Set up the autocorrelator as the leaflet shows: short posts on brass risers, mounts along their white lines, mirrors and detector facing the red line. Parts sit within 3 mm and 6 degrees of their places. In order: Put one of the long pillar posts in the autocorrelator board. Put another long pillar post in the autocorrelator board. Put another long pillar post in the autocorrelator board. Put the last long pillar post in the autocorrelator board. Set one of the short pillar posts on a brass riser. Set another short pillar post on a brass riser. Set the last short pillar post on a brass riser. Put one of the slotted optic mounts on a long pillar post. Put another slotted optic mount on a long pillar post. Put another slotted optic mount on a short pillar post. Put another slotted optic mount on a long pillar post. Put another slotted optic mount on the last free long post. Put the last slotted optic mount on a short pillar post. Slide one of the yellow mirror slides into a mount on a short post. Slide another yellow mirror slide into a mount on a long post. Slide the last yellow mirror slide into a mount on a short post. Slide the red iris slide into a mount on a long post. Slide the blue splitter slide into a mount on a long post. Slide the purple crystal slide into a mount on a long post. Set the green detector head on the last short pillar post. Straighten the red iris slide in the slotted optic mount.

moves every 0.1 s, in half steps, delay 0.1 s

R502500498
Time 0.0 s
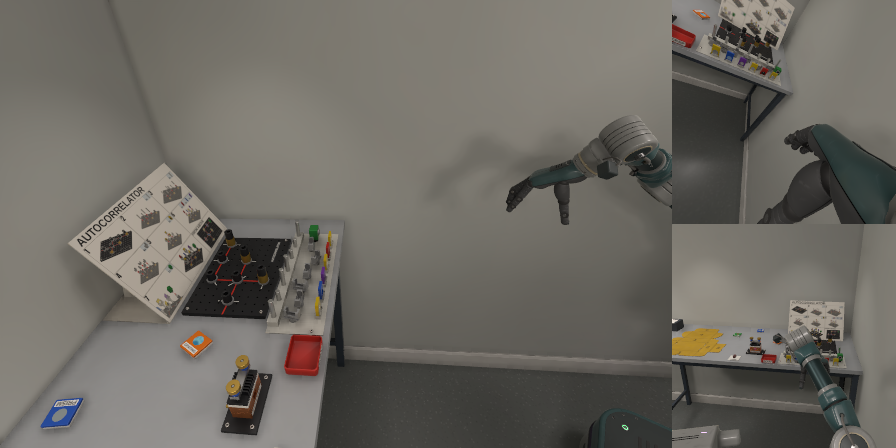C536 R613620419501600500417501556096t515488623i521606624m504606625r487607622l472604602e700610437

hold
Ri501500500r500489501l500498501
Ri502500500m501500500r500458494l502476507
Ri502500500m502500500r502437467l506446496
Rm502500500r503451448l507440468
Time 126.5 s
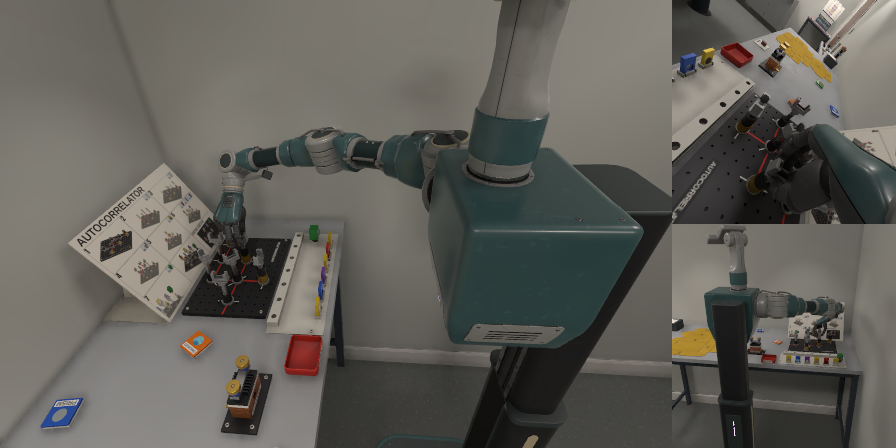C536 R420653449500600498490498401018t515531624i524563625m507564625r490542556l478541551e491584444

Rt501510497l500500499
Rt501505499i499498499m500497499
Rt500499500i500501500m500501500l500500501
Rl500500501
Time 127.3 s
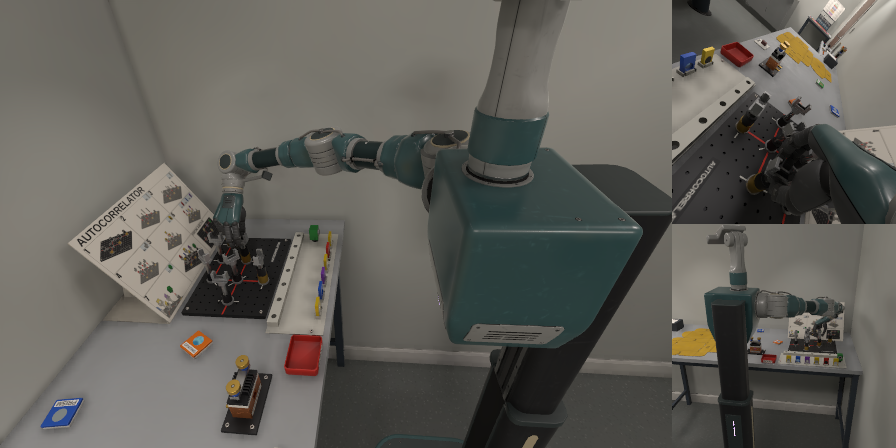C536 R420654448500600498490498401023t516528624i524566625m507566625r490543556l478542552e491584444

R507450491500488500500r500498502l501500501
R520436478500470500500r500498506l501498505
R541434464502454502500t499502500i500497500m499497500r500498509l501498508e516460523
R561448446502446502500t500504499i500499499m499498499e535462535
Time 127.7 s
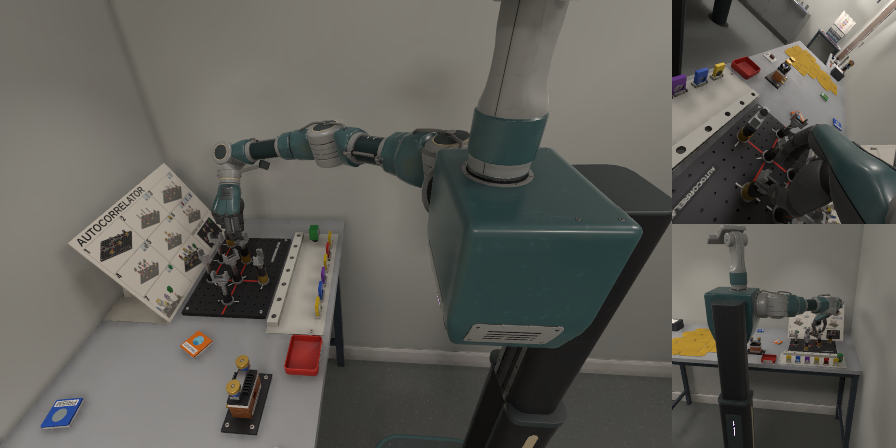C536 R422644446501600498505498400028t516526624i524569625m507569625r490540560l478540555e492580446

R578466434500444500500t500508498i499497499m499496498r500500502l501500501e544474536
R584486428500446498500t500501500i500500501m500499500r500500501l500500501e543490530
R583496426500448500500t500502500i500498500m500498500l500499500e534492525
R583506426500450500500t500505499i500497500m500497500r500501498l500500498
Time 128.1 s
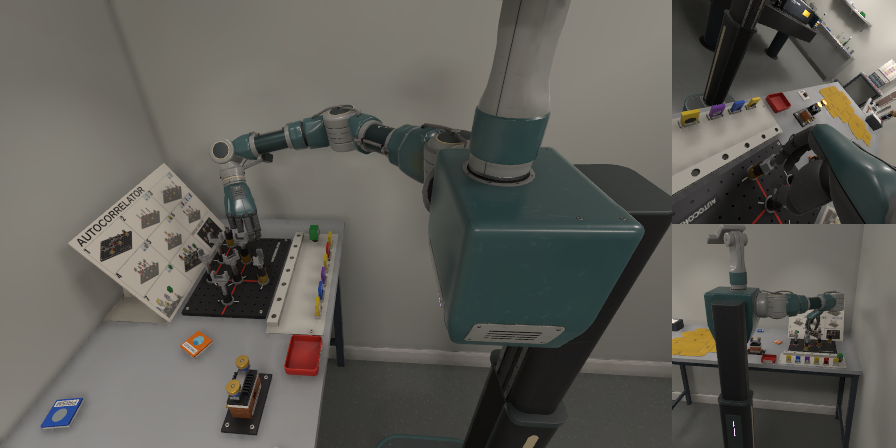C536 R438638433500600499543499410021t515530624i524566625m506566625r490540565l479539559e501574454

R583512426500452498500t500499500i500499500m500501500r500500501l501500500
R582518428500452498500t500496501m500501501l500500501
R580524428500454500500r500500502l500500502
R580530428500454500500e504506502
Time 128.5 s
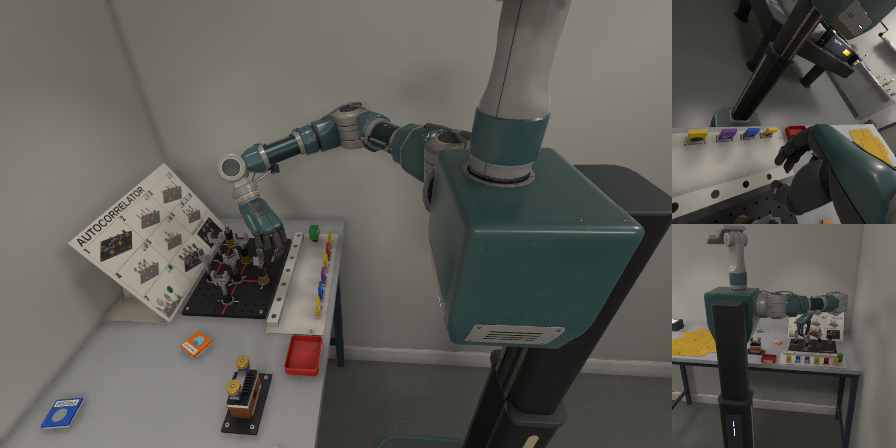C536 R455641418501600499572499430020t515530624i524565625m506565625r490540566l479539559e507574458

R580534430500452500500e498506498
R576540433500452500500e489512493
R570546437500452500500
R559548446500454500500
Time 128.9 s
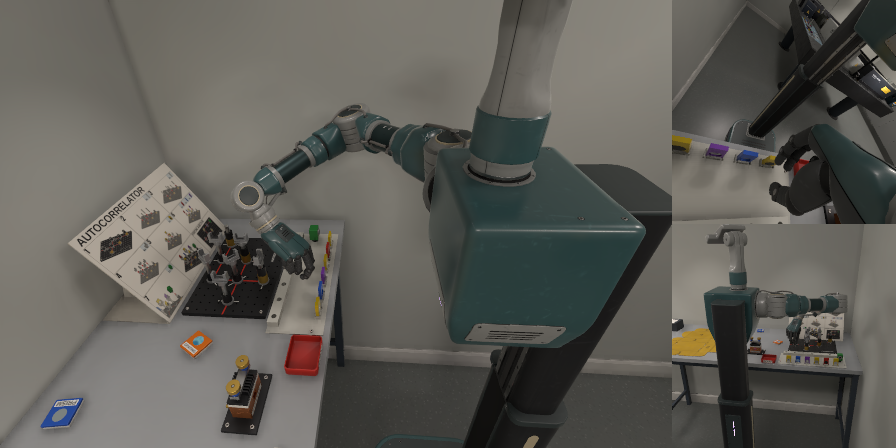C536 R471649405500600500591500458022t515528624i524565625m506565625r490540566l478539560e508575458

R548548457500456500500
R531544471500462500500
R520540482500470500500
R509524491500484500500
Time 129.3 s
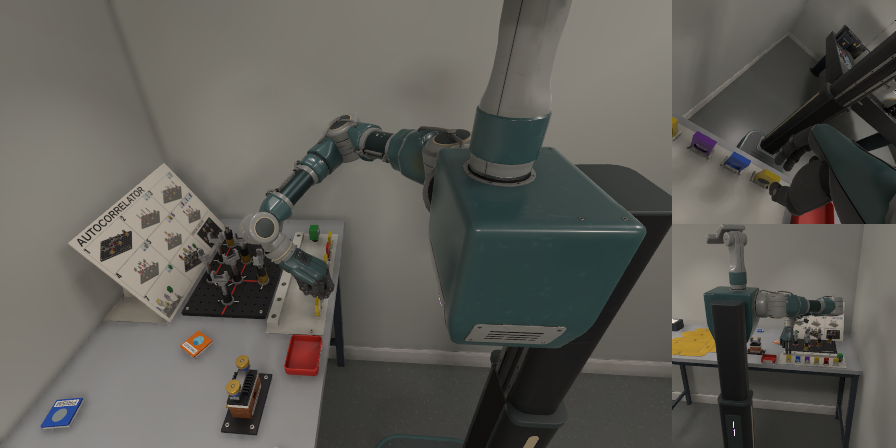C536 R479658397500600500599500487022t515528624i524565625m506565625r490540566l478539560e502580454

hold
R502498498500500500500
R502498498
R502502498
R500512498
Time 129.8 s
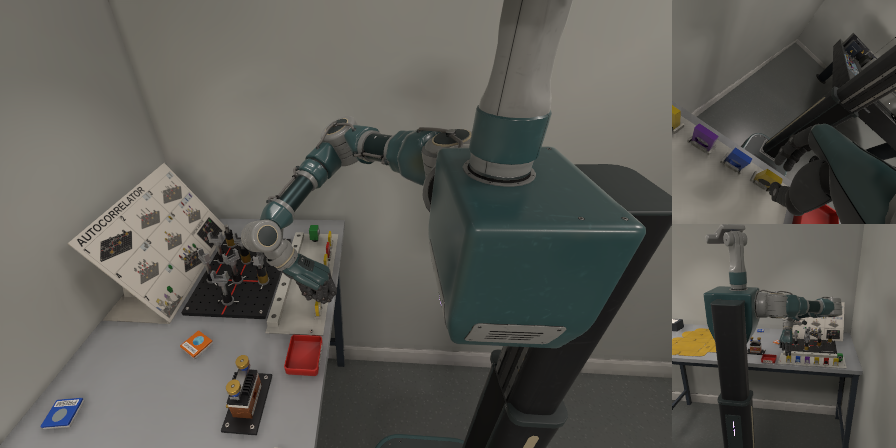C536 R480661397500600500600500492022t515528624i524565625m506565625r490540566l478539560e501582453

R500522496500500498500t500503500i500497500m500497500
R500526496t500505500i500495500m500495500
R502522498t500505500i500495500m500495500e493504495
Rt500504500i500495500m500494500
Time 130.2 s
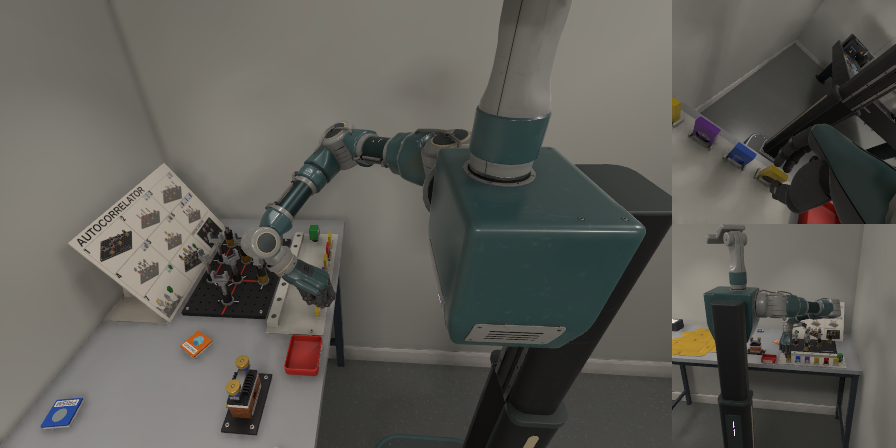C536 R480665396501600499600499492017t515531624i524562625m506563626r490540566l478539560e500584451

R502502498t500504500i500495500m500495500
Rt500504500i500495500m500494500
Rt500504500i500495500m500494500
Rt500501499i500499499m500499499
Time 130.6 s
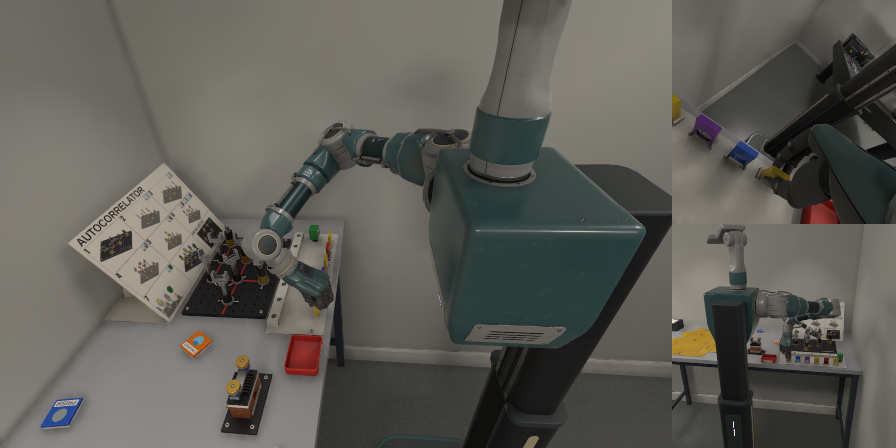C536 R480666396501600499600499492006t515535625i524556626m506556626r490540566l478539560e499584451

Rt500506498i499498499m500498498r500500499l500500499
Rt501511496i499497498m500496497r500500497l501500497
R502496498500502500500t501512496i499495498m500495497
R500476500500514500500r500500497l501501497
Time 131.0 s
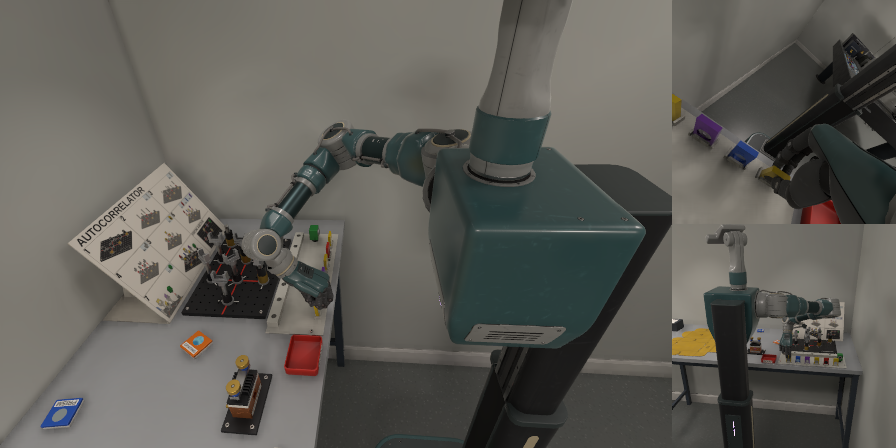C536 R480666396501600499600499492005t515536624i524556625m506555625r490540565l479539559e499584451

R498452500500528500500r500500497
R492444505500548500500r500500497l500500498
R485446511500564500500i499494498r500500497l500500498
R478450518500570500500
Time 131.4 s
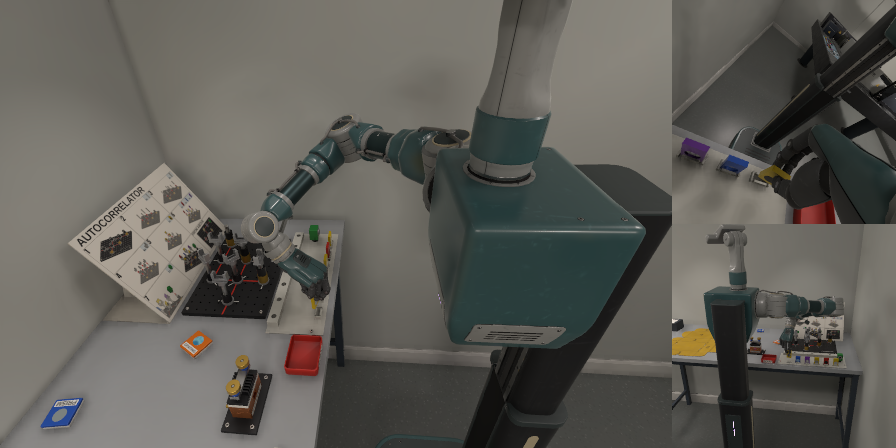C536 R478657397501600499594499467004t516537624i524556625m507555625r490540561l479540555e504581455

R472456519500570500500r500501497l500501498e551476529
R468460521500572500500e549476526
R466464523500572500500
R466466525500570500500r500501498l500501498
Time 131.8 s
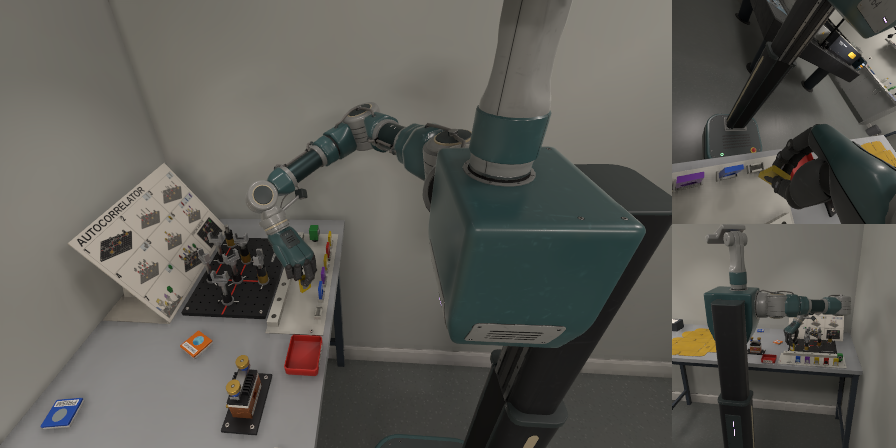C536 R472648402501600499565499424004t516537624i524555625m507555625r490541558l479541553e514576461

R464468525502570500500
R462470526502572500500
R460472528500572500500r499501499
R460474528500570502500
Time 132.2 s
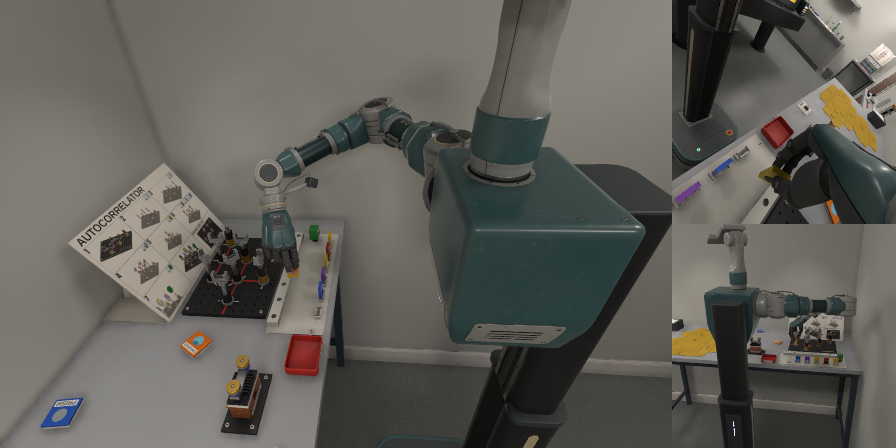C536 R465643407501600500526500403004t516537624i524555625m507555625r490542556l478542551e524574465

R460478528500570502500
R460478528500570502500
R462480528502572500500
R462482526502572500500
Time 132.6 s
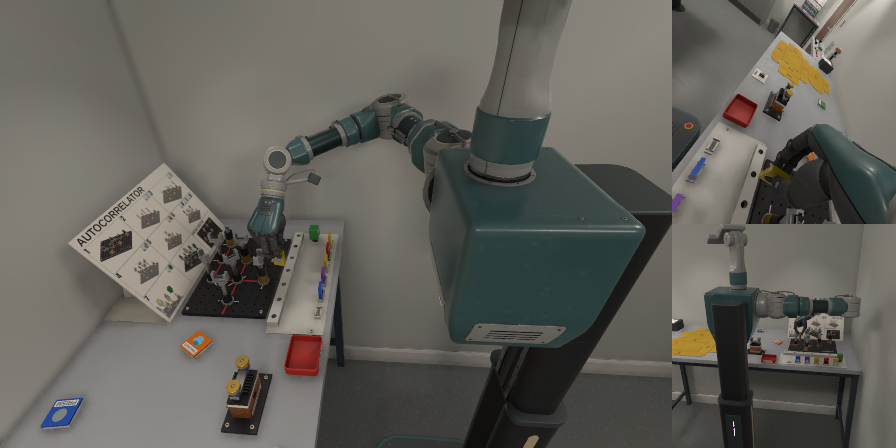C536 R455638414501600500469500405004t516537624i524555625m507555625r490542556l478542551e532572467

R462484524500570502500
R464486525500570502500
R466488523500572500500e510490503
R468490521500572500500
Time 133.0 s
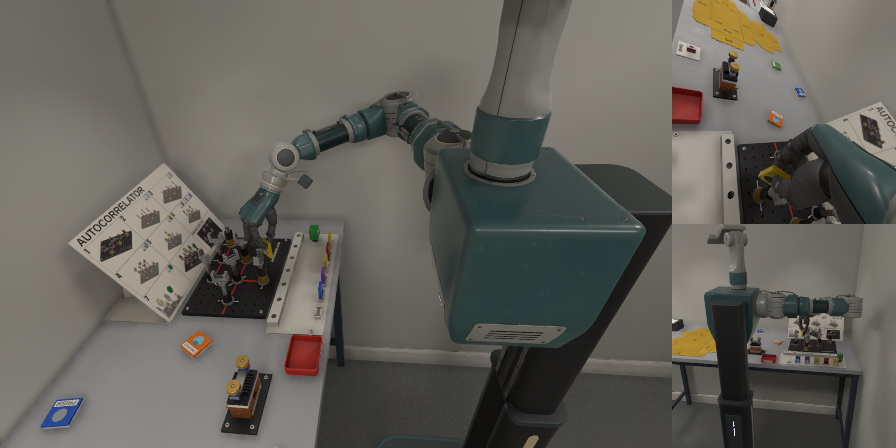C536 R448635419501600500430501428004t516537624i524555625m507555625r490542556l478542551e537571467

R470494519500572502500
R475500516500572502500
R479502512500570500500
R487510507500562500500
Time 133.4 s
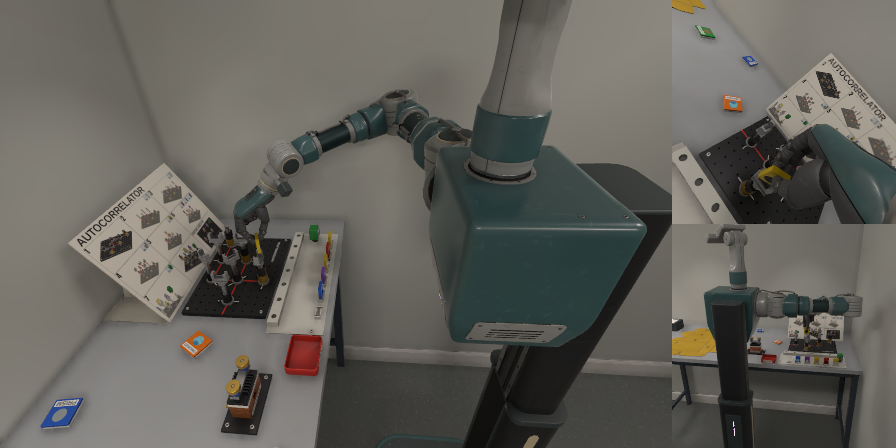C536 R440634425501600500402501478004t516537624i524555625m507555625r490542556l478542551e536570467

R492516503500550500500
R498512500500530502500
hold
hold
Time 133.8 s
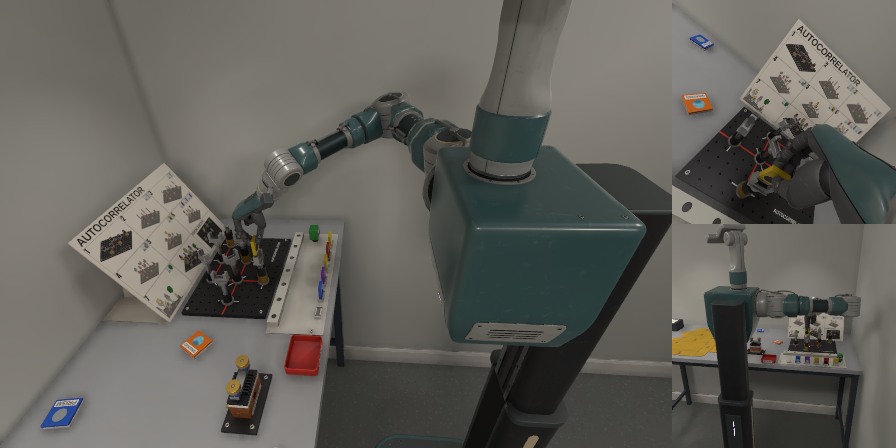C536 R438637425501600500400501507004t516537624i524555625m507555625r490542556l478542551e533571467

hold
R502500498
hold
R502502500
hold
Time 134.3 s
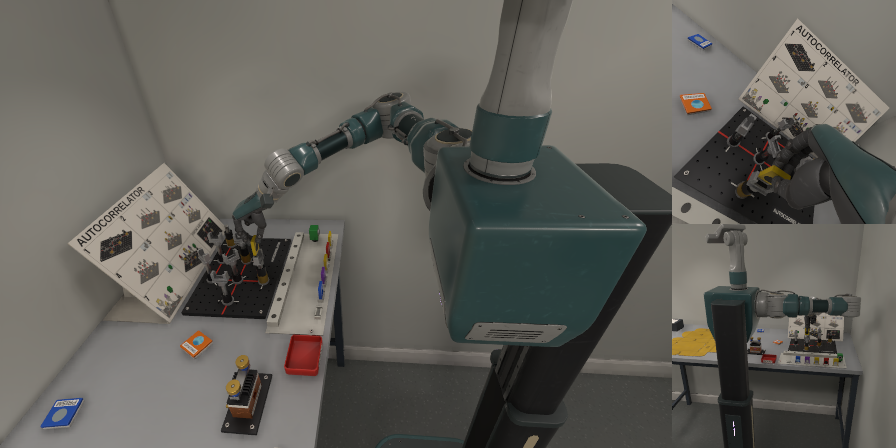C536 R438637426500600500400500508004t516537624i524555625m507555625r490542556l478542551e533571467

hold
R504498498
hold
R502498498500500498500
R500502500500500496500
R498504500500498496500
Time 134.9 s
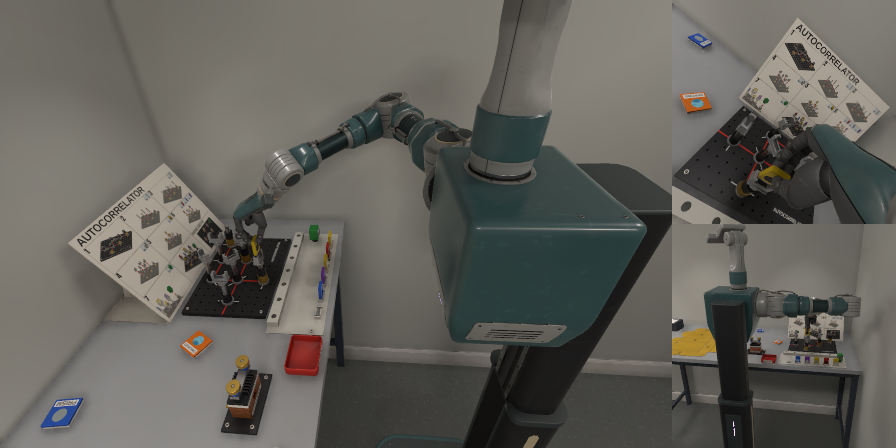C536 R439637426501600500400501508004t516537624i524555625m507555625r490542556l478542551e533571467

R498506500
R500508498
R502510498
R504508498e496494500
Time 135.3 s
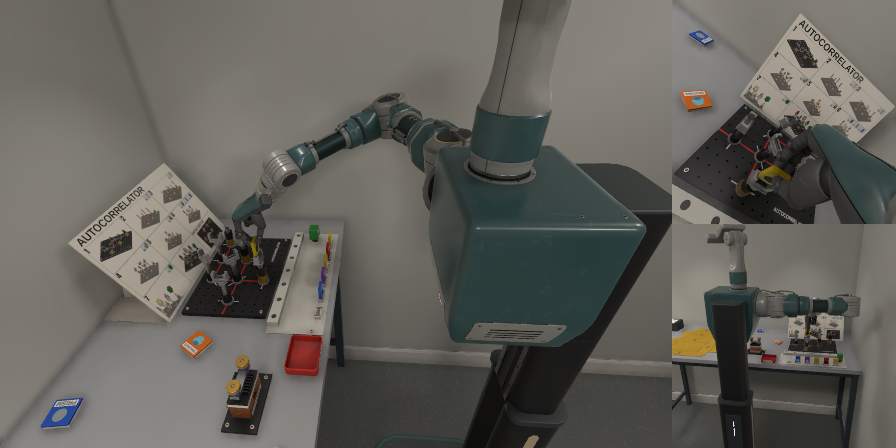C536 R438639426503600499400503507004t516537624i524555625m507555625r490542556l478542551e532572467

R502508498
R502506496500500500500
R502510496t502510497m499495498r500501500
R502510498
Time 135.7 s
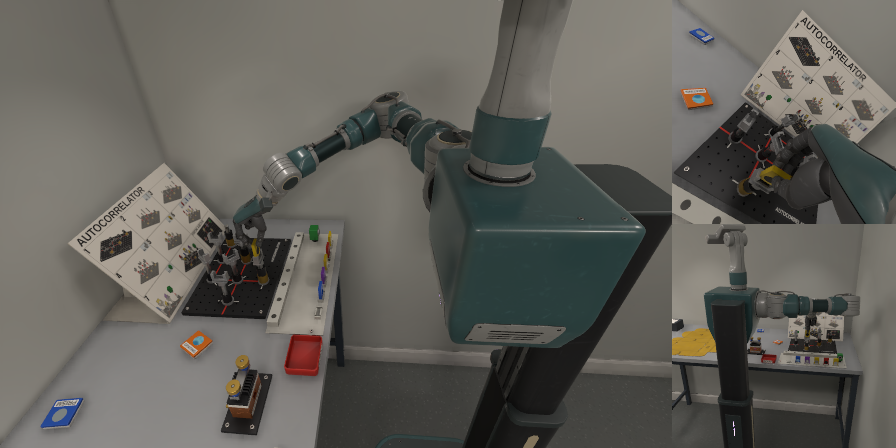C536 R438641426503600499400503507004t516537624i524555625m507555625r490542556l478542551e531571466

R502508498
R504508498
R504508498
R502508498
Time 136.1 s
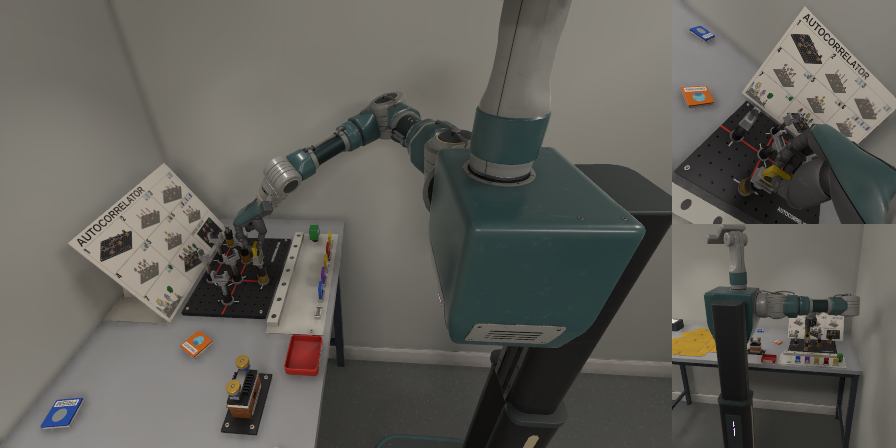C536 R438643426503600500400503507004t516537624i524555625m506555625r490543556l478542551e530572466

hold
R502502498
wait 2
Rt501505498i499497499m500498499
Rt500501500i500500501m500499500
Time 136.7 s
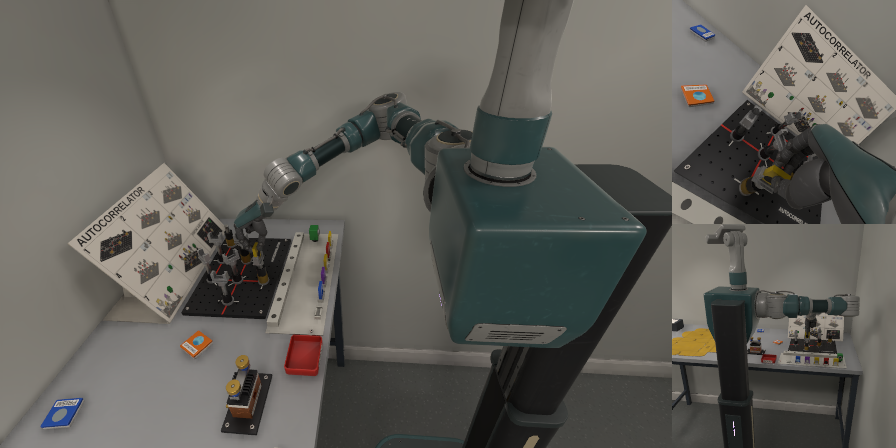C536 R438644426503600499400503507004t516537624i524555625m506555625r490543556l478542551e530572466

Rt500499500i500501500m500501500
Rt500499500i500502500m500502500
Rt500498500i500502499m500503500
R502496498t500501500i500499500m500499500
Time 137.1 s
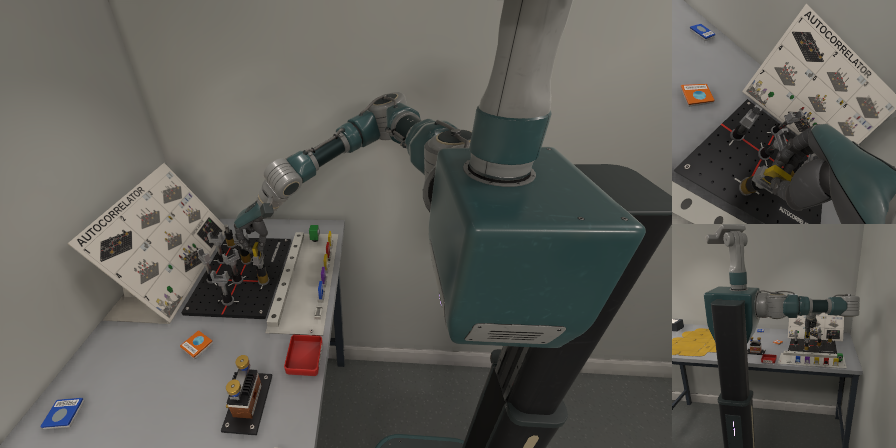C536 R438644426503600499400503507007t516535624i524557626m506556625r490543556l478542551e530572466

R504474498t500496500i500506500m500506500r500500501l500500501
R506452501t500494500i500508500m500508500r500498504l500498504
R521440514r500499503l500499503
R541444532r500498506l501498505
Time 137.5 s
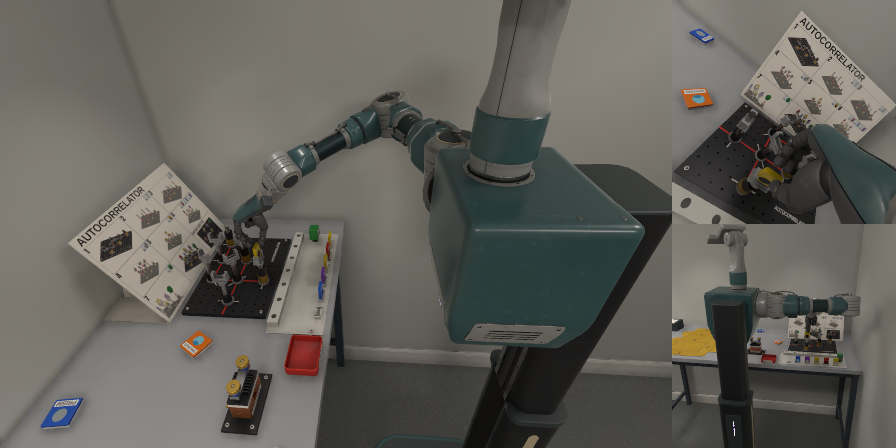C536 R439638427503600500400503507018t516530624i524563625m506564625r490542559l478540553e532571467

R563464550r500500504l500500503
R576486561r500500504l500500503
R580508565500500502500t499500500r500500502
R580522565r500500502l501500502
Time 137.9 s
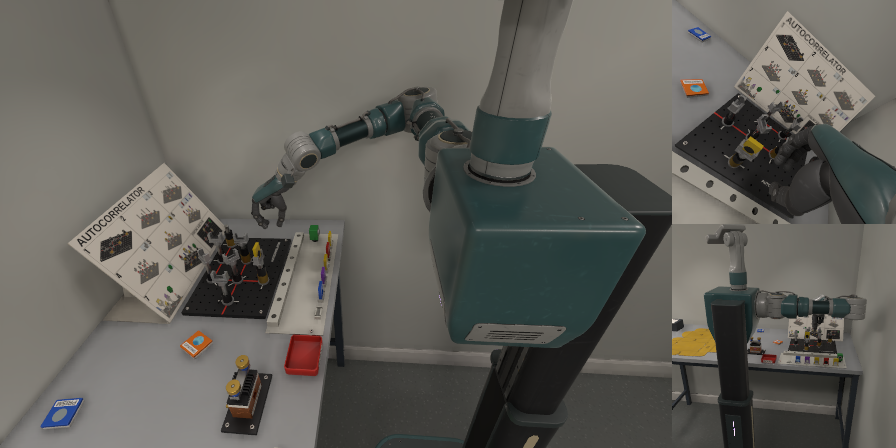C536 R452632438502600500400502507022t516528624i524565625m506565625r490541564l478540557e548569468

R578532563
R574538561r500499501e581496486
R572544560502502500500r500499501l500499501e575498485
R572550558
